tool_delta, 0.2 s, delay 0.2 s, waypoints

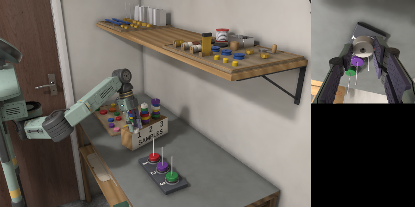R -111 640 1226, 21 96 -16, 60 1 80, 34. Base. Camera 822, -1 39 92, 100 2 0

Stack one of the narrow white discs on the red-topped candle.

R416515522499499497466 B500500500
